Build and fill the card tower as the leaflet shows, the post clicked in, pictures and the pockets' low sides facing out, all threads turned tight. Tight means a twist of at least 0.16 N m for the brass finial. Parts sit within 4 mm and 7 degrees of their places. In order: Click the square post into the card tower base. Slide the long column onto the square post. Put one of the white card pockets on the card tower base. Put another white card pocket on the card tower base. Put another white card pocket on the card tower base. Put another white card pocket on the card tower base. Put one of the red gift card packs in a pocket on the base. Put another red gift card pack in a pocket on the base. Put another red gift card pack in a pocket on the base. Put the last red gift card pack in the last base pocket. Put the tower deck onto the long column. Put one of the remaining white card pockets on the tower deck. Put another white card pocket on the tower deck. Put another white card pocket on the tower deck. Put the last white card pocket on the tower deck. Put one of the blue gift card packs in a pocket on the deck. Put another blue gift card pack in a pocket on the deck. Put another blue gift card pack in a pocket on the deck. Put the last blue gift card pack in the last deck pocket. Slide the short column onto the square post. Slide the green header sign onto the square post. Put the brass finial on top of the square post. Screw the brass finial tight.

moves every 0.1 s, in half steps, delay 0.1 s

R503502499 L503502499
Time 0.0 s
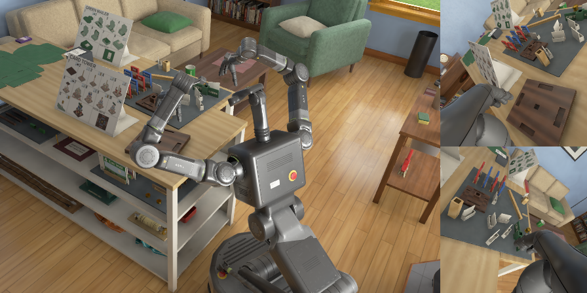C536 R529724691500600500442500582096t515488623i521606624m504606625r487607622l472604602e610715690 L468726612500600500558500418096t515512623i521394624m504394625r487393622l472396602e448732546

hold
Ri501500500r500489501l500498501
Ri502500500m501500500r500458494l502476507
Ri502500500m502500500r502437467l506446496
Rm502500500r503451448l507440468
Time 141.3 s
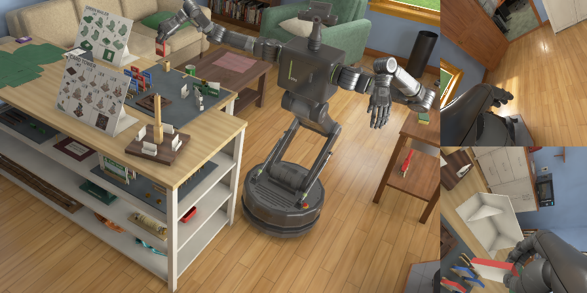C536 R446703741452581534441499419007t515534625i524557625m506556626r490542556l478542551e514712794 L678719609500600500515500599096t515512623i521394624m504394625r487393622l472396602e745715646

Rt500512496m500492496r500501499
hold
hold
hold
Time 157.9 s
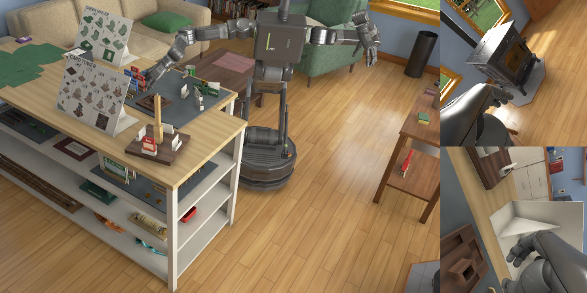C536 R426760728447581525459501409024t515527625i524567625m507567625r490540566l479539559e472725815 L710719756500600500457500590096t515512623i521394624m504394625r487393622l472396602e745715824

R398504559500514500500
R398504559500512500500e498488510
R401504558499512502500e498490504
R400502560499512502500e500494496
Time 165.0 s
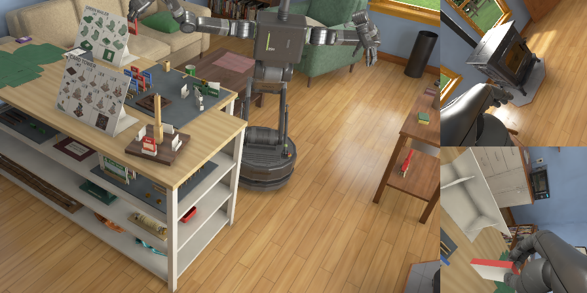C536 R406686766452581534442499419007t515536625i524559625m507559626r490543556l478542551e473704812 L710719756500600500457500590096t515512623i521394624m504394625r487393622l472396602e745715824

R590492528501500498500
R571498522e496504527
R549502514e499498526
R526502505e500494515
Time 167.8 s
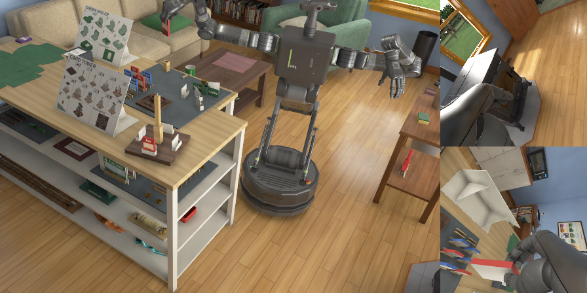C536 R450683758462581545424500435007t515536625i524559625m507559626r490543556l478542551e501705793 L717719671500600500480500598096t515512623i521394624m504394625r487393622l472396602e768715728

B561530483
B561530483
B558528484
B553526486
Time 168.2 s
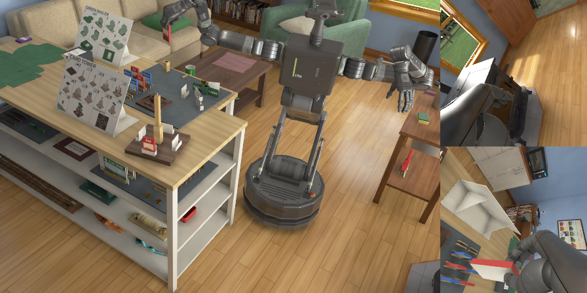C536 R452683739464581547421500439007t515536625i524559625m507559626r490543556l478542551e506705772 L715719639500600500485500599096t515512623i521394624m504394625r487393622l472396602e769715695

B546522487
B539519489
B529514492
B518509495
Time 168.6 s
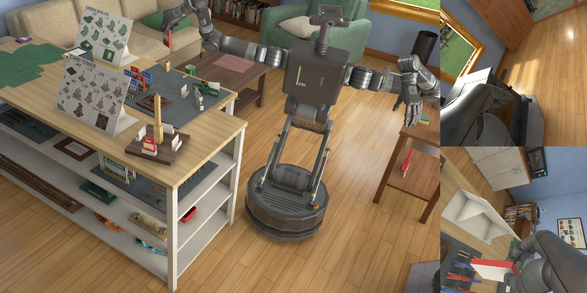C536 R454683724466581548418500442007t515536625i524559625m507559626r490543556l478542551e508705755 L712719614500600500489500599096t515512623i521394624m504394625r487393622l472396602e768715667

B508504498
hold
hold
hold
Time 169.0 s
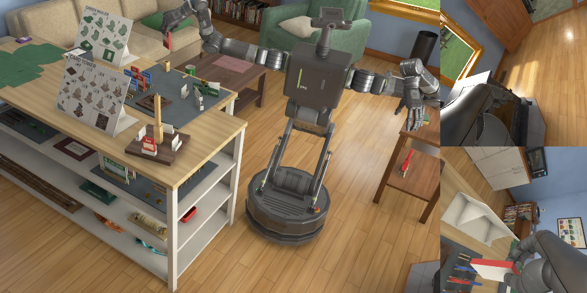C536 R454683720467581548418500443007t515536625i524559625m507559626r490543556l478542551e509705751 L712719608500600500490500599096t515512623i521394624m504394625r487393622l472396602e768715661

hold
hold
hold
hold
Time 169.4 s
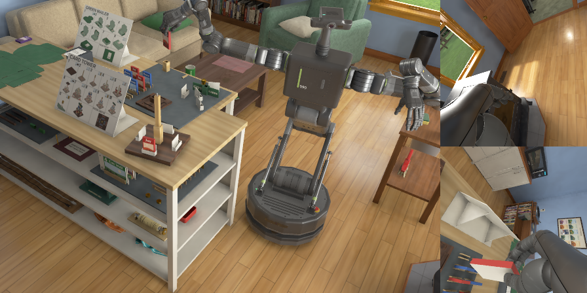C536 R454683721467581548418500443007t515536625i524559625m507559626r490543556l478542551e509705751 L712719609500600500490500599096t515512623i521394624m504394625r487393622l472396602e768715661

R502504490500494500500
R507504481500488500500
R510508469502478501500
R513508462502472501500
R515510452502466501500
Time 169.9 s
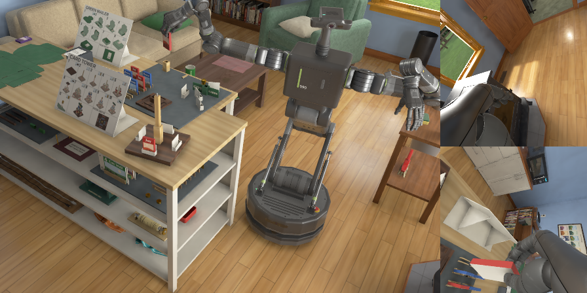C536 R455683717463581546422500437007t515536625i524559625m507559626r490543556l478542551e509706751 L712719609500600500490500599096t515512623i521394624m504394625r487393622l472396602e768715661

R515510448503462499500
R517512444503460499500
R516512446500460500500
R516514446500460500500
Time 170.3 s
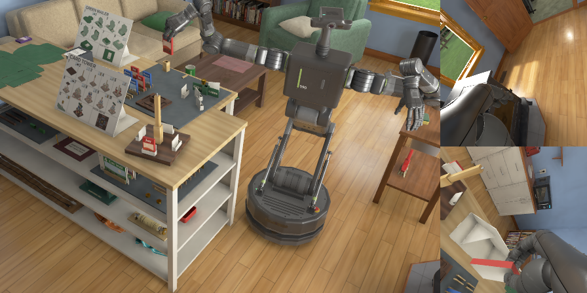C536 R458685707452580537441501420007t515536625i524559625m507559626r490543556l478542551e509707752 L712719609500600500490500599096t515512623i521394624m504394625r487393622l472396602e768715661

R516514446502460501500
R516516446502460501500
R516518446502460501500
R515520448500460500500
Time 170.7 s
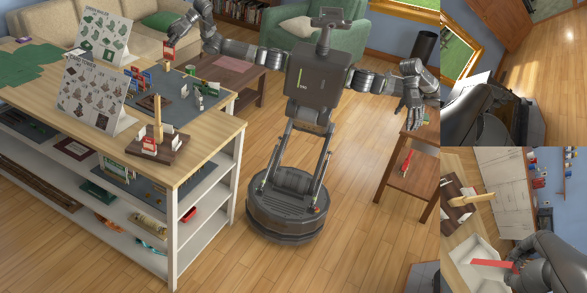C536 R461687696444579523464502407007t515536625i524559625m507559626r490543556l478542551e509707752 L712719609500600500490500599096t515512623i521394624m504394625r487393622l472396602e768715661

R515524448501460503500
R513528447501460503500t502513496
R513530447501460503500
R513532447500460500500
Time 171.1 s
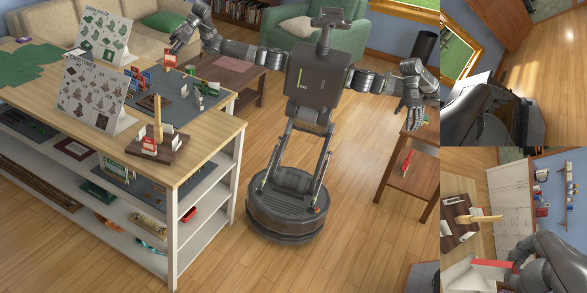C536 R463692685438578508491503400007t515536625i524559625m507559626r490543556l478542551e509709753 L712719609500600500490500599096t515512623i521394624m504394625r487393622l472396602e768715661

R515536448500460500500
R513540447502460501500
R513544447501460503500
R513548447499460502500
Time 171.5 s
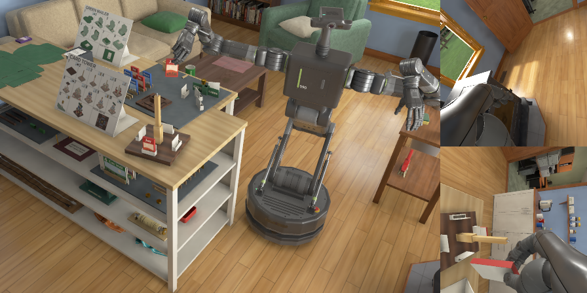C536 R466698674438578491519504402007t515536625i524559625m507559626r490543556l478542551e509710754 L712719609500600500490500599096t515512623i521394624m504394625r487393622l472396602e768715661

R513552447499460502500
R513554449499460502500
R513558447501460503500
R512564446499460502500
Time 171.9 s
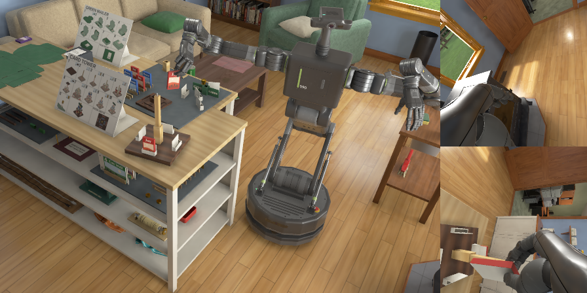C536 R469708663441577474545505411007t515536625i524559625m507559626r490543556l478542551e509711753 L712719609500600500490500599096t515512623i521394624m504394625r487393622l472396602e768715661

R512568444499460502500
R511568448499460502500e492504479
R511570448499460502500
R512572446499460502500
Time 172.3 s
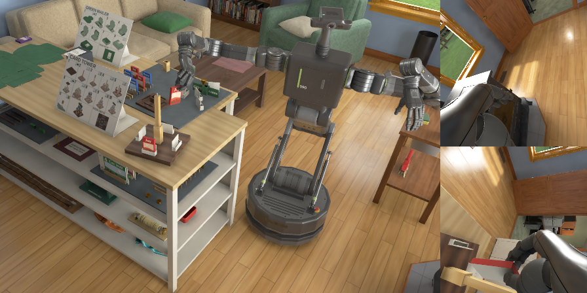C536 R472720652449576459567505426007t515536625i524559625m507559626r490543556l478542551e508713749 L712719609500600500490500599096t515512623i521394624m504394625r487393622l472396602e768715661

R512582446499460502500
R512586446498460504500
R510592450498462504500
R509590456499466502500
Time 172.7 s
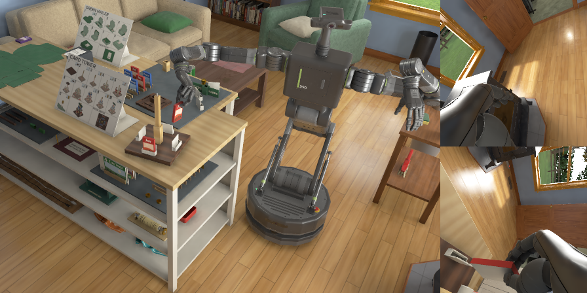C536 R475736641461575446585506447007t515536625i524559625m507559626r490543556l478542551e507716741 L712719608500600500490500599096t515512623i521394624m504394625r487393622l472396602e768715661

R509586467499474502500
R505568480499486502500
R502550492500494500500
R501524498500498500500
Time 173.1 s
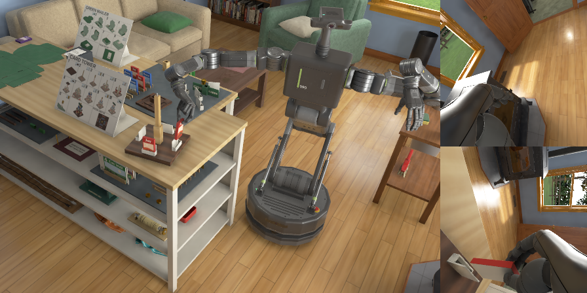C536 R477752633471574440593507463007t515536625i524559625m507559626r490543556l478542551e506721733 L712719608500600500490500599096t515512623i521394624m504394625r487393622l472396602e768715661

hold
R500502500
hold
R500502500
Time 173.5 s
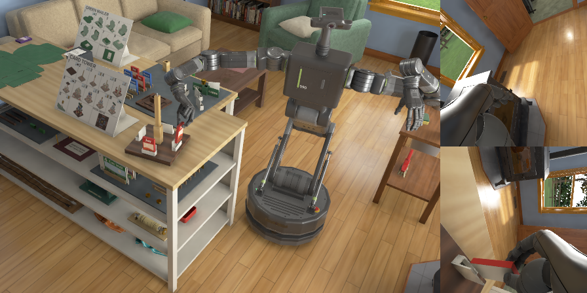C536 R477755633471574439593507464007t515536625i524559625m507559626r490543556l478542551e506722732 L712719608500600500490500599096t515512623i521394624m504394625r487393622l472396602e768715661

hold
R500502500
R497506503
R494508504
R492510503499498502500
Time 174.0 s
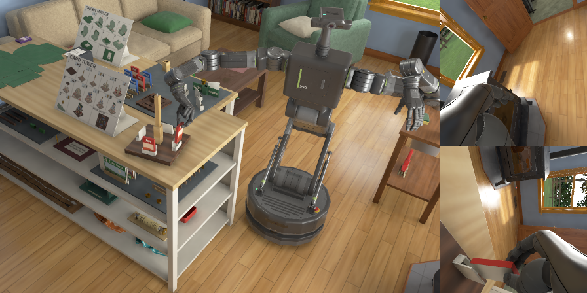C536 R476755633471574439593507464007t515536625i524559625m507559626r490543556l478542551e506722732 L712719608500600500490500599096t515512623i521394624m504394625r487393622l472396602e768715661

R493510501
R495512502
R497514503e499494502
R497514501
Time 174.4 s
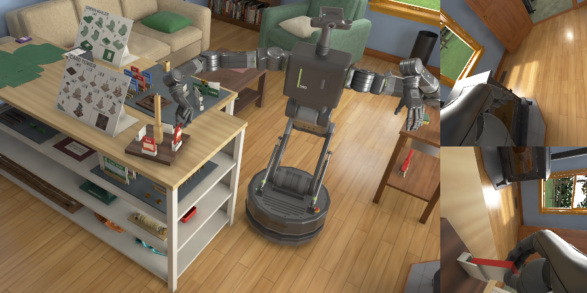C536 R475757634471574439593507465007t515536625i524559625m507559626r490543556l478542551e506723732 L712719608500600500490500599096t515512623i521394624m504394625r487393622l472396602e768715661

R499514502
R502512501
R502508505503500499500
R499508506504500495500
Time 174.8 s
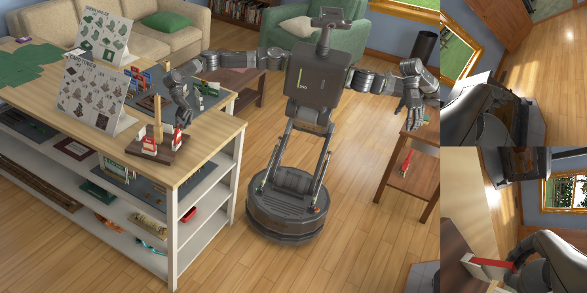C536 R475759634471574439593507465007t515536625i524559625m507559625r490543556l478542551e506722732 L712719608500600500490500599096t515512623i521394624m504394625r487393622l472396602e768715661

R495510502506500492500
R501502498499500502500
hold
hold
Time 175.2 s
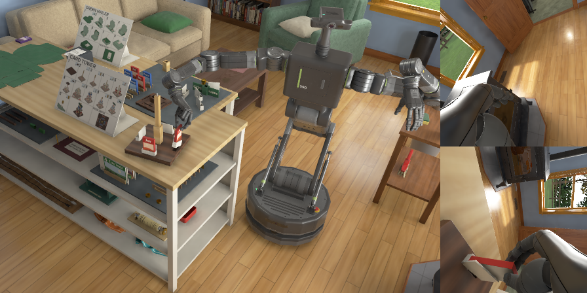C536 R475759634472575440593507465007t515536625i524558625m507559626r490543556l478542551e506723731 L712719608500600500490500599096t515512623i521394624m504394625r487393622l472396602e768715661

hold
hold
hold
R503492499
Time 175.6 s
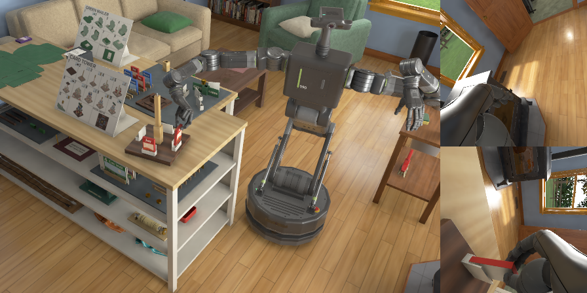C536 R475759634471574439593507465007t515536625i524559625m507559626r490543556l478542551e506722733 L712719608500600500490500599096t515512623i521394624m504394625r487393622l472396602e768715661

R503482497499500502500
R508478493497500505500
R510484492497500507500
hold
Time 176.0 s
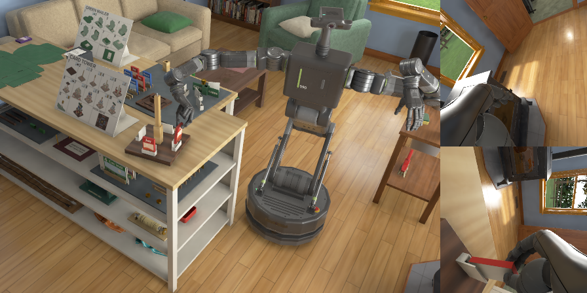C536 R476756634470573439593508465007t515536625i524559625m507559626r490543556l478542551e506722733 L712719608500600500490500599096t515512623i521394624m504394625r487393622l472396602e768715661

R503498499
R500500500
Rt500512496
hold
R498504499498498499500
R495508502494498499500
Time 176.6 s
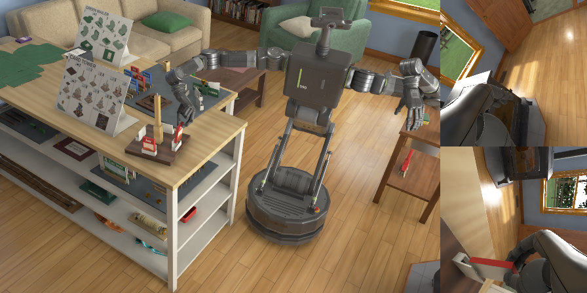C536 R476755633469572438593510465007t515536625i524558625m507559626r490543556l478542551e506721734 L712719608500600500490500599096t515512623i521394624m504394625r487393622l472396602e768715661

R491510505492498498500
R490510507492500498500
R492512503
R496514500
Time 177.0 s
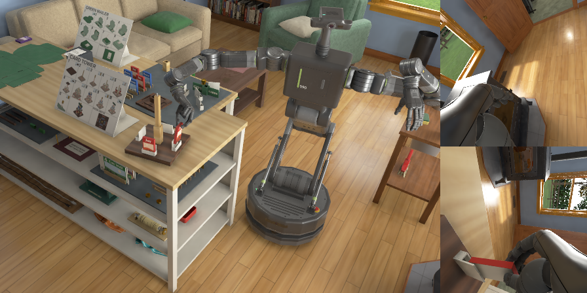C536 R475756633470570435594507465007t515536625i524558625m507559626r490543556l478542551e506722735 L712719608500600500490500599096t515512623i521394624m504394625r487393622l472396602e768715661

R498514499
R499514502
R501514503
R502510505501500498500
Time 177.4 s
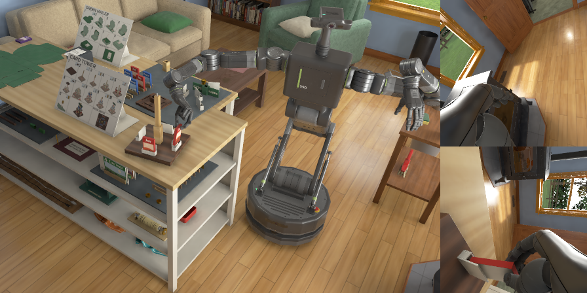C536 R474758634470569434594507465007t515536625i524558625m507559626r490543556l478542551e507723735 L712719608500600500490500599096t515512623i521394624m504394625r487393622l472396602e768715661

R502506505502500496500
R497506503505500494500
R493508497507500490500
R491508491508500488500
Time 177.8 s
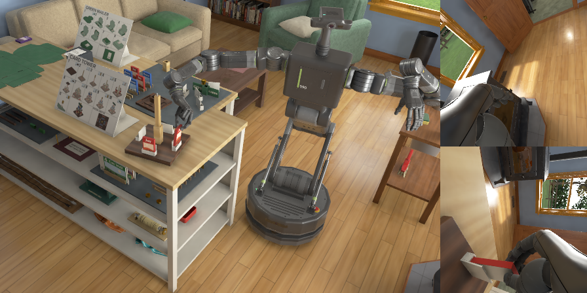C536 R475760635472571435594505465007t515536625i524559625m507559625r490543556l478542551e507723734 L712719609500600500490500599096t515512623i521394624m504394625r487393622l472396602e768715661

R493510492505500489500
R494510493503500493500
R496512494503500495500
R498512495504500495500
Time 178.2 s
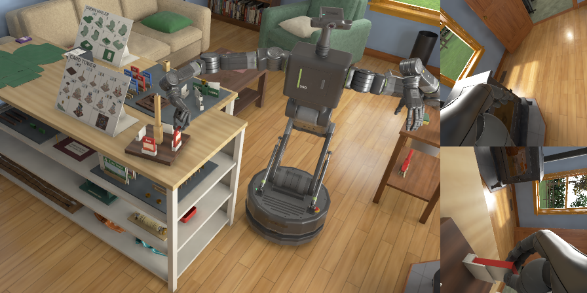C536 R473762633477575438594500466007t515536625i524558625m507559625r490543556l478542551e507725729 L712719608500600500490500599096t515512623i521394624m504394625r487393622l472396602e768715661

R499512497
R499512497
R498514499
hold
